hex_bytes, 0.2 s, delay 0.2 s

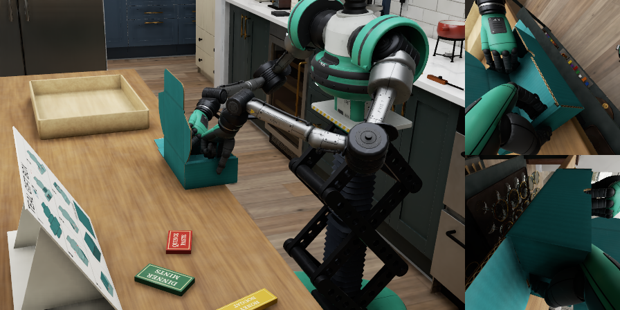R -145 680 1640, -74 63 -24, 32 1 -95, 0, tips 17 40 124, 24 52 126, 5 51 124, -13 49 121, -27 49 109. L -23 654 1461, -14 96 -24, 39 -17 -91, 4, tips 15 -39 122, 24 -58 124, 5 -58 124, -10 -41 59, -21 -40 54. Base. Camera 1552, 1 39 92, 100 -2 0

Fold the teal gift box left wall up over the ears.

800800800800800800FFF80080080080080080080080080080080080080080080080780080E89C80E7E3FFF7F88538368067DC81580B7DB81C8027F87ED7FB7F37EF800800800
